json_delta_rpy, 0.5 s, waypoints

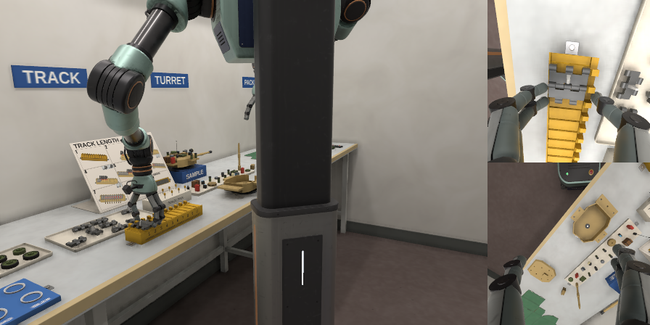R 608 -126 338, 0 0 -100, 0 100 0, 126, tips 0 -75 146, 12 74 147, -12 74 147. L 185 381 55, -2 -1 -100, 66 75 -2, 64, tips 0 42 146, 12 -40 147, -12 -38 146. Base. Camera -902 309 441, 96 -22 -20, -23 -97 -3

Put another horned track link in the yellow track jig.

{"right": {"position": {"x": -0.2, "y": 0.0, "z": 0.1}, "rotation": {"roll": 0.1, "pitch": -0.1, "yaw": 0.0}}, "left": {"position": {"x": 61.2, "y": 21.2, "z": 34.1}, "rotation": {"roll": 1.5, "pitch": -1.9, "yaw": -4.0}, "grip": 0.49, "thumb": {"thumb_x": 0.0, "thumb_y": -2.0, "thumb_z": 0.0}, "index": {"index_x": 0.0, "index_y": 0.5, "index_z": 0.0}, "middle": {"middle_x": 0.0, "middle_y": -0.4, "middle_z": 0.0}}, "base": {"forward": 0.0, "left": -0.1, "turn_left": 0.0}}
